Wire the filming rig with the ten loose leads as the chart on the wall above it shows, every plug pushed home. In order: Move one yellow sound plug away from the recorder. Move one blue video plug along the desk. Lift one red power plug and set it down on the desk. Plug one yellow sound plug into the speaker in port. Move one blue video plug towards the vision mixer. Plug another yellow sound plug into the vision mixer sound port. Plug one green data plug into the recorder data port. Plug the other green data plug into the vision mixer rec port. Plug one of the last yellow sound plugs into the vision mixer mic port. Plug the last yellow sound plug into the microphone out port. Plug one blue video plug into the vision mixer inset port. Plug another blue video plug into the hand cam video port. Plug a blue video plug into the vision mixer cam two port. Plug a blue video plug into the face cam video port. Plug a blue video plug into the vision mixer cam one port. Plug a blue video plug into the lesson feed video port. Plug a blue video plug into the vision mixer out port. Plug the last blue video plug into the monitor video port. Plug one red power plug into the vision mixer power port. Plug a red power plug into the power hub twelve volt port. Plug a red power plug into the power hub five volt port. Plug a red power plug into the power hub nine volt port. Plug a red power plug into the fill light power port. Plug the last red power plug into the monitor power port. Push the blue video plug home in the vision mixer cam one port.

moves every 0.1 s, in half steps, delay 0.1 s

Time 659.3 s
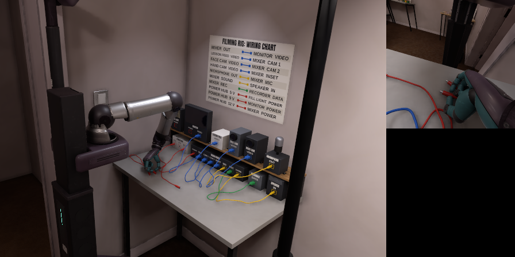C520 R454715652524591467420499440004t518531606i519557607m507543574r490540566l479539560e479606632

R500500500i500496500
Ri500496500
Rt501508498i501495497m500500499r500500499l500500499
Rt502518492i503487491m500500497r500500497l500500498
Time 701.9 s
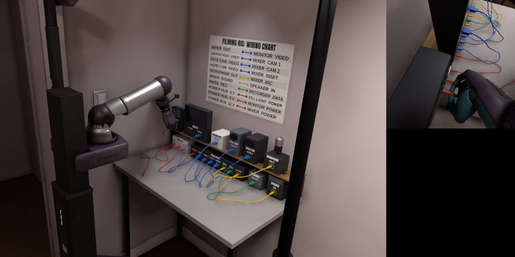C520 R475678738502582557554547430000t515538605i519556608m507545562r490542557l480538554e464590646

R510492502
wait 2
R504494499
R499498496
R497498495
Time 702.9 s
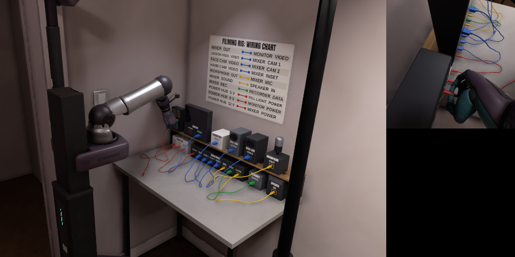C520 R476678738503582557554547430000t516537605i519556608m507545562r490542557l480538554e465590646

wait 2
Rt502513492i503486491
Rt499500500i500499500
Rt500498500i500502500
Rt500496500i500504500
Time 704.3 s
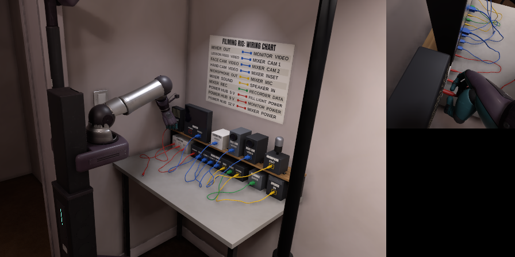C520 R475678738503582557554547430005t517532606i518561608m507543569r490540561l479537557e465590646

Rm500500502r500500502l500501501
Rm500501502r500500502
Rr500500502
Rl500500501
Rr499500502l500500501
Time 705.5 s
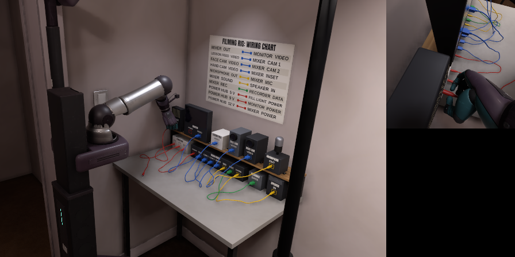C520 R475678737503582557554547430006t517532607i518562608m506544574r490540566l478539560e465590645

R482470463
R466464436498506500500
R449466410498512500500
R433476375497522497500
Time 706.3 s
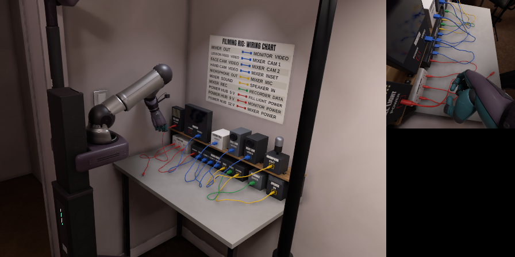C520 R461672710515583553541544420006t517532607i518562608m506544574r490540566l478539560e465573634

R439542365481580495500
R458552379478596497500
R476558394475608500500
R485564408473616502500
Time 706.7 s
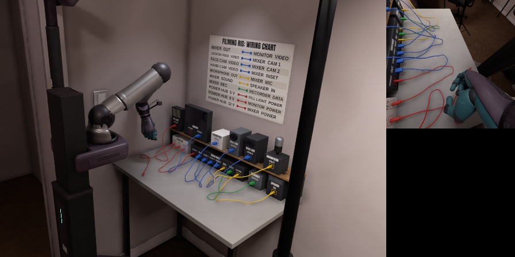C520 R453679688535587534504535407006t517532607i518562608m506544574r490540566l478539560e463572635

R489566417472620506500
R484568428473620510500
R480566436476622515500
R476566437479622518500
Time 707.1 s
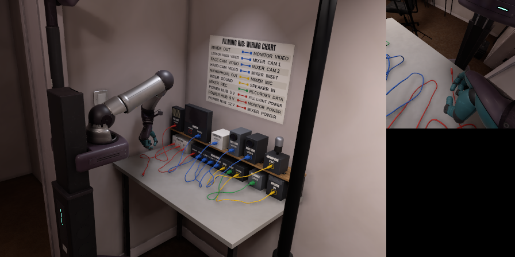C520 R451690674542590496446521419006t517532607i518562608m506544574r490540567l478539560e467582638

R474566434481620520500
R475562424485614521500
R476556416489604520500e570558395
R481544424492582517500e563552387
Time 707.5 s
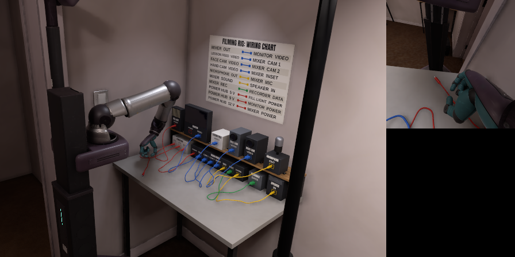C520 R446700663520592465406507466006t517532607i518562608m506544574r490540566l478539560e476593632

R486532437495560513500e551548397
R490518463498536508500e533538428
R494508480e518522457
Re506506485
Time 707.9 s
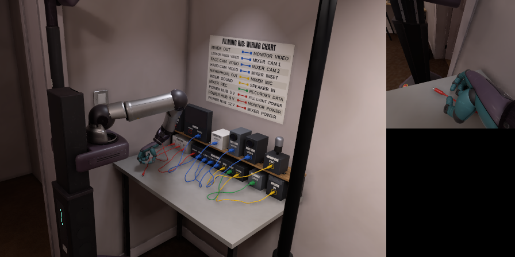C520 R443705654501591459400501498006t517532607i518562608m506544574r490540566l478539560e484600616

hold
hold
hold
R496508489500502500500t500496500i499504500
R492518480500506500500
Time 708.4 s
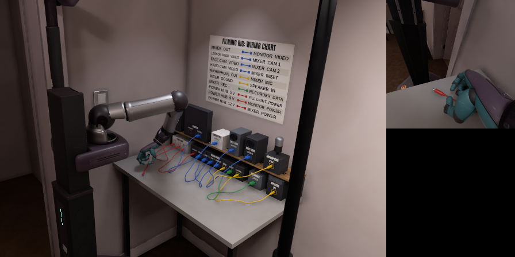C520 R443705653500591459400500500006t517532607i518562608m506544574r490540566l478539560e485601614

R485534466500510500500
R483546457502512500500i500501500
R484550461500512500500
R488548471
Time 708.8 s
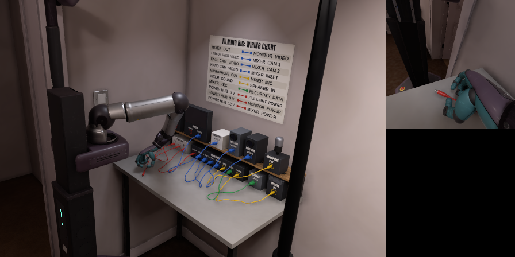C520 R441709649499591459400500504011t517528607i517565608m506544574r490540566l478539560e486602612

R493538484
R496528493
R499516498
R499508498502500500500
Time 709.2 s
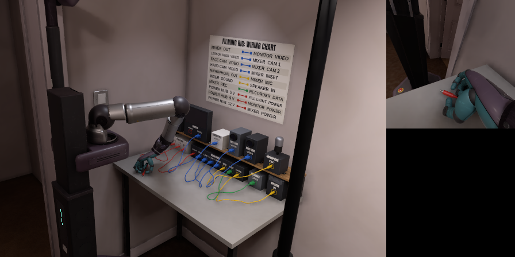C520 R440716646497591459400500507011t518528607i518565608m506544574r490540566l478539560e487607610

hold
hold
hold
Rt500505500i501495500
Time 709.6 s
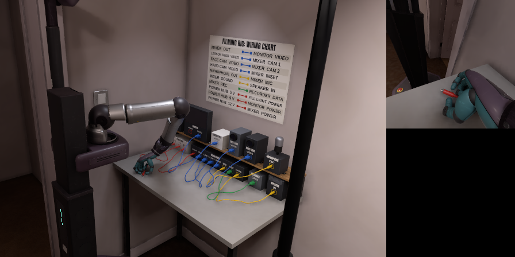C520 R440717646497591460400500507011t518528606i518565608m506544574r490540566l478539560e487607610

hold
Ri500495500
R498502500i500495500
Ri500495500
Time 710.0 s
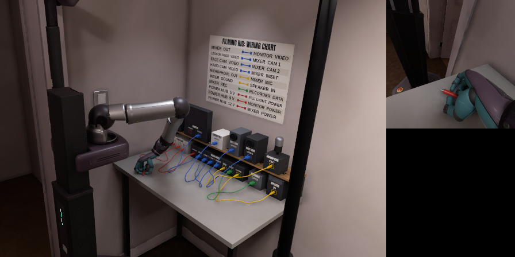C520 R440717646497592460400500507004t518533606i518560608m506544574r490540566l478539560e487607610

Rt500498500i501495500
Rt500496500i501495500
R500502498t500504498i501496498r500500499
Rt501517492i502487491m500500497r500500497l501500498
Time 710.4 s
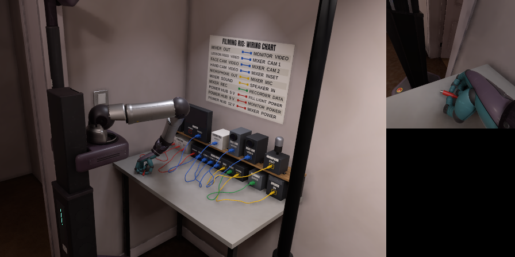C520 R440717646497592460400500507003t518531606i519555608m506544574r490540566l478539560e487608610

R500502498t503526484i505480483
Rt503526484i504479482m500500497r500500497l501500497
Rt503525483i504478481m500500497r500500497
Rt504525482i506477480m500500497l501500497
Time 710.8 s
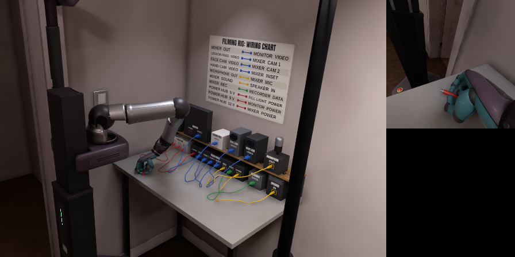C520 R440717646497592460400500507000t518535606i519555607m506544571r490540563l479539557e487608610

Rm500500497r500500497
Rm500500497l500500498
Rm500500497r500501497l500500498
hold
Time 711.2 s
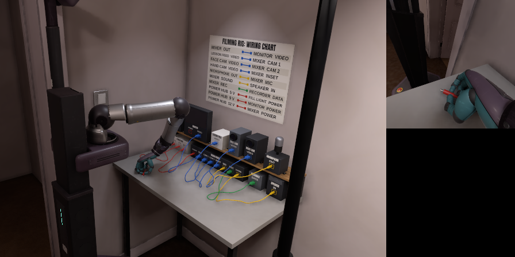C520 R440717646497592460400500507000t518536605i519555607m506544567r490540560l479539554e487608610

Rm500500497r500501497l500501498
hold
hold
Rm500501499r500501499l502498502
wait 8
R500494500
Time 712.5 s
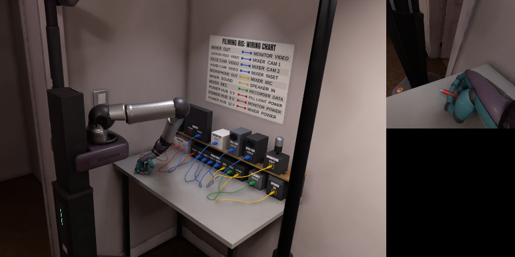C520 R440717646497592460400500507000t518536605i519555607m506545563r490541557l480538554e487608610

R500482500
R503454505500494500500
R508424510500486500500
R516388520500474500500
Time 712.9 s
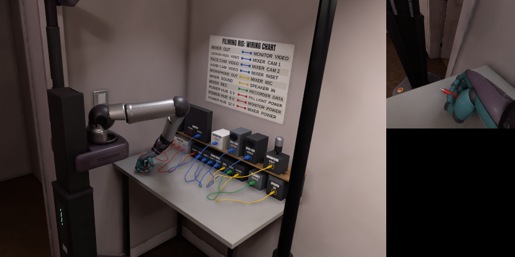C520 R441712647498592460400500505000t519536605i519555607m506545563r490541557l480538554e486604610

R522364528500462500500
R530348538500448500500
R533348545500438500500
R536368549500424500500
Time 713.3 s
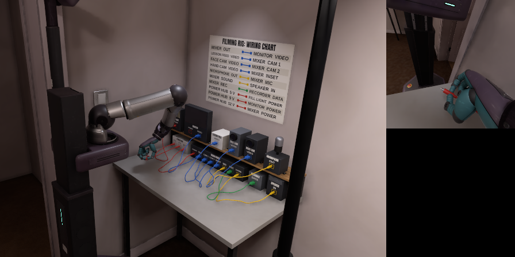C520 R444694651506592461401500485000t519536605i519555607m506545563r490541557l480538554e484593612

R537398552500412500500
R537436552500400500500
R539464554500392500500
R539484554500386502500e463504580
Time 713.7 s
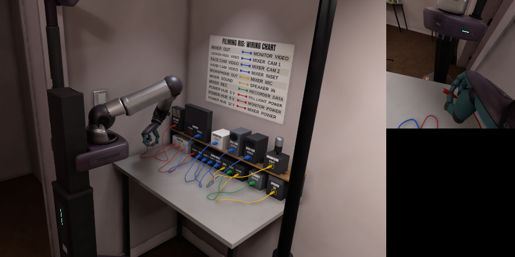C520 R451678659522592469418500442000t519536605i519555607m506545563r490541557l480538554e478584621

R541492555500382502500e466504568
R541498553500380502500
R543498553500380500500
R547500554500382500500
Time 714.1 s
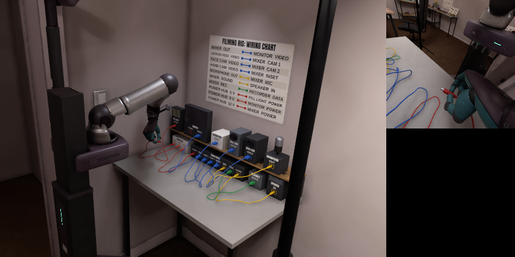C520 R458677668535593488467500406000t519536605i519555607m506545563r490541557l480538554e472584632

R554500560500386500500
R569502574500394502500
R587504586500402502500
R607506603500414500500e504506499
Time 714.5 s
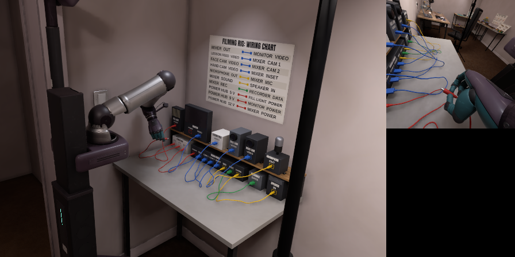C520 R467678679535593509526500403000t519536605i519555607m506545563r490541557l480538554e469581635

R618508610500424500500e510518500
R615508605500440500500
R602506590500454500500
R575504565500470498500
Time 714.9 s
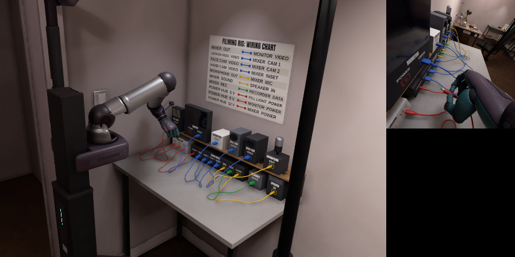C520 R484679696528594521560500420000t519536605i519555607m506545563r490541557l480538554e470583635

R550502542
hold
R513500507
R506500501
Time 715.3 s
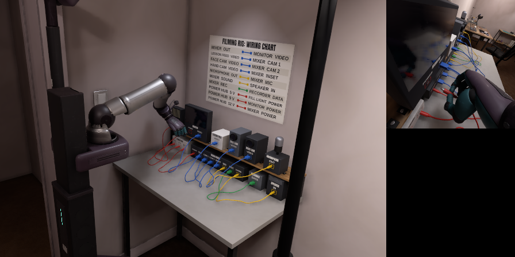C520 R492679703527593524568499426000t519536605i519555607m506545563r490541557l480538554e470585636

hold
hold
hold
R507498504500498500500
R514498511
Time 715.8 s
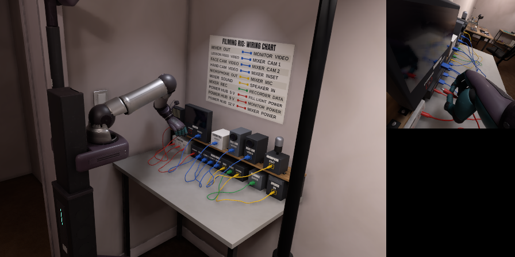C520 R492679704527593524568499427000t519536605i519555607m506545563r490541557l480538554e470586636

R526498522500498502500
R532498530501498502500
R532498528
R526496522502500499500
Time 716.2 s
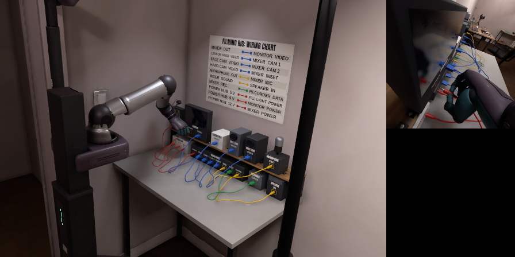C520 R496679708526594524569500427000t519536605i519555607m506545563r490541557l480538554e470587638

R517496514
R510494509503502497500
hold
hold
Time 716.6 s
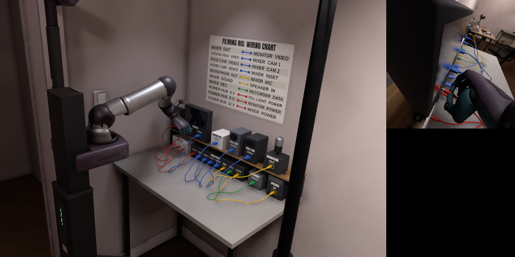C520 R498679710526593525568500427000t519537605i519555607m506545563r490541557l480538554e469589639

hold
hold
hold
hold
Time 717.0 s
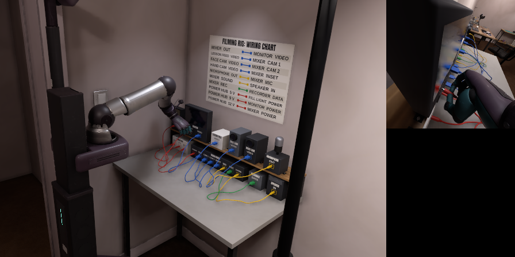C520 R499679710527593525568500427000t519537605i519555607m506545563r490541557l480538554e469589639

R503494503502502499500
R505492503503504497500
R507488506503508495500
R509484506505510495500
R512484511505510495500
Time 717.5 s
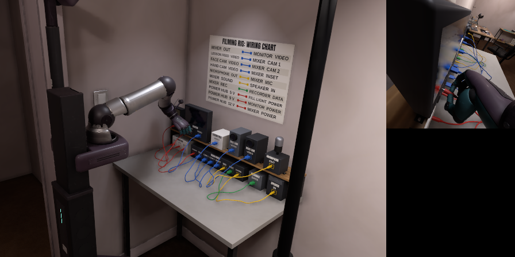C520 R499679710529592525566500425000t518537605i519555608m506545563r490541557l480538554e469589640

R516484512505510497500
R515486514
R515488514
R514490511500502498500
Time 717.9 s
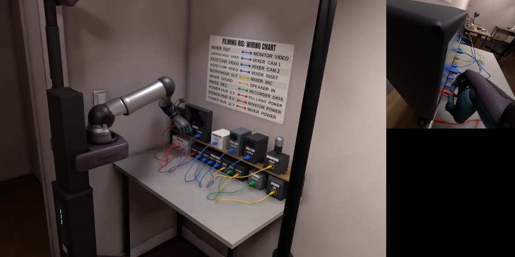C520 R500678711531592525562500422000t517537605i519555608m506545563r490541557l480538554e468590641

R508492508500502498500
hold
hold
hold
R504494501
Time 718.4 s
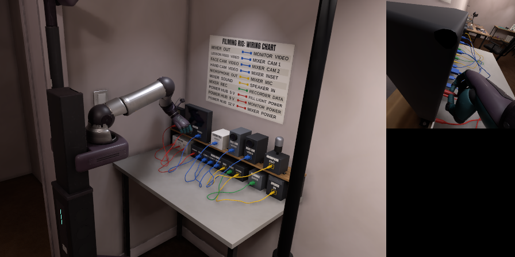C520 R500678711531592525562500421000t517537605i519556608m506545563r490541557l480538554e468591642

R499498496
R497500493500500500500
R494502492
hold
hold
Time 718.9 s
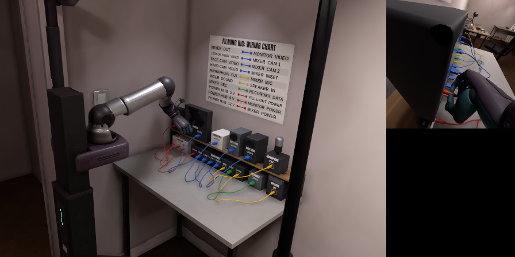C520 R500678711532592525562500421000t518537605i519555608m506545563r490541557l480538554e468590641

hold
Rt503519487i505481485l500500501
Rt501507496i502493496l500500501
Rt500499500i500501500l501500500
Rt499497500i499503500l501500500
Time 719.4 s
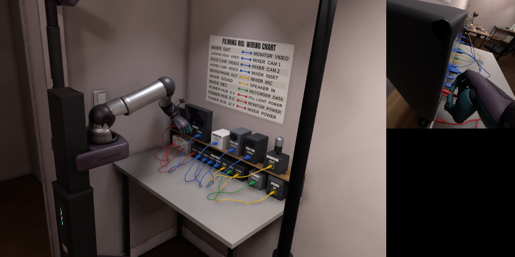C520 R500678711531592525562500421000t519536605i519555608m506545563r490541557l479538554e468590641

Rt500495500i499504500
hold
Rt500498500i500502500
Rt499500501i499502500m500499504r500500503l500500502
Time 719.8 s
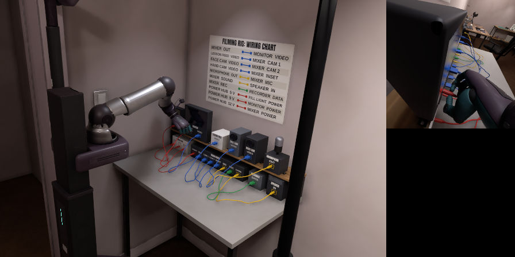C520 R499678711531592525562500421006t519532605i518559608m506545563r490542557l479538554e468590641

Rt499501501m500500506r500499504l500500503
Ri500501500m500500506r500499503
Rm500500506r500499506
Rm500500502l500500501
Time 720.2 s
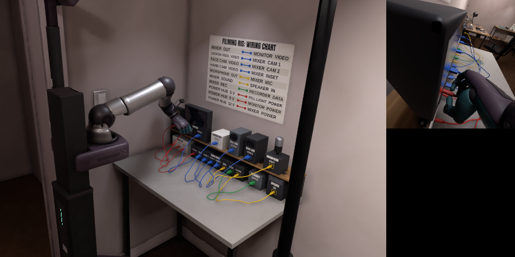C520 R499678711532592525562500421006t518532606i518561608m506544568r490541560l479538557e468590641

Rm500500502l500500501
Rm500500502r500500502l500500501
Rm500499503l500501501
Rt499496500i499504500m500500502
R497494495m500500501l500501501
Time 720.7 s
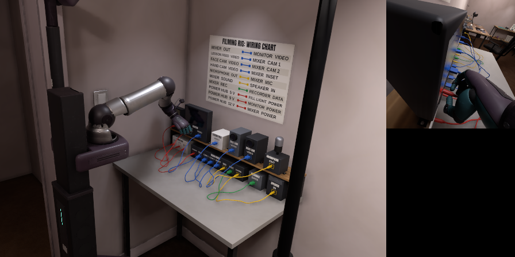C520 R499678711532592525562500421006t518532606i518561608m506544573r490540566l479538558e468590641

R494488492t500497500m500500501
R484476482
R472466469500498500500
R451460445502494500500
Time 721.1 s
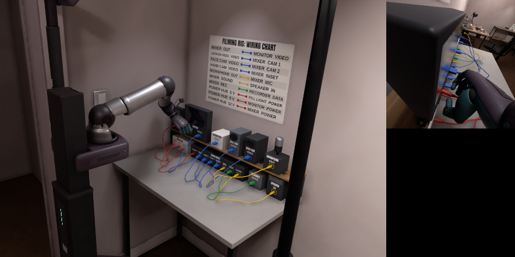C520 R499677710532592525562500421011t517528606i517565608m506544574r490540566l478539559e468589641

R433460419502490500500e511434437
R415468388504484501500e511424416
R407478363506478501500e509418401
R407488347508468502500e506416386
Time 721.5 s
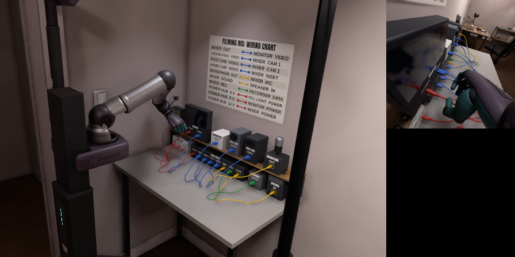C520 R490671700531591527565501424011t518528606i517565608m506544574r490540566l478539559e469579632

R417496339509458504500e502416371
R449502334513442505500e497418337
R479506335515426506500
R512508345516418504500e469426291
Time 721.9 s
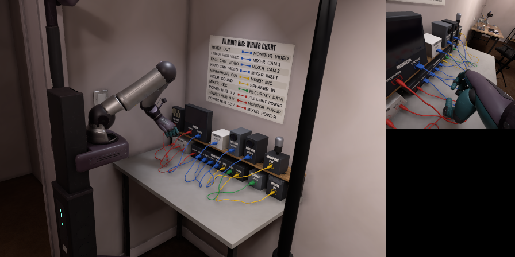C520 R477670677523590538579505439011t518528606i517565608m506544574r490540566l478539559e470566613

R527510358514416501500e460444285
R537512369513416499500e453474279
R542514374512418494500e452510269
R544514375512420491500e442546256
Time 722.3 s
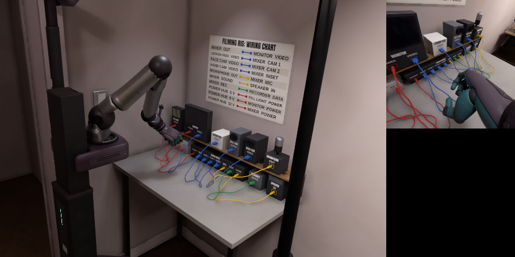C520 R481671654500586552598509484011t518528606i517565608m506544574r490540566l478539559e464557572

R541516370513424487500e426580246
R536518365514430485500e402616243
R529518369514438483500e386634268
R520514390512454484500
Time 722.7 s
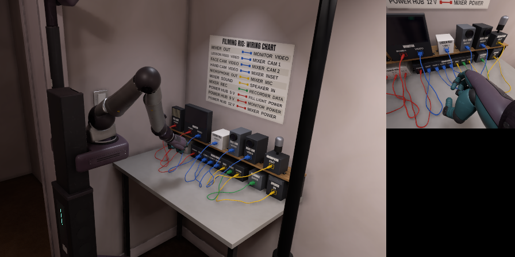C520 R485674637485583554598505521011t518528606i517565608m506544574r490540566l478539559e456566544

R511510418509468488500
hold
hold
hold
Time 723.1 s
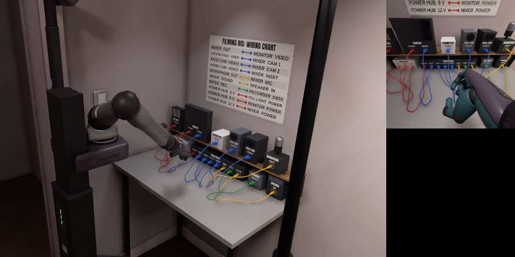C520 R487675623479581555591496541011t518528606i517565608m506544574r490540566l478539559e441582520

hold
R500500500
hold
Rt499490501i499510499
Rt497483508i498519508
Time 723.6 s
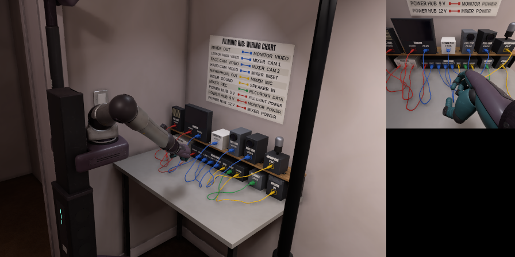C520 R488675622478581555591496542011t518528606i517565608m506544574r490540566l478539559e440583519

Rt497484508
hold
Rt500495502
Rt500498501
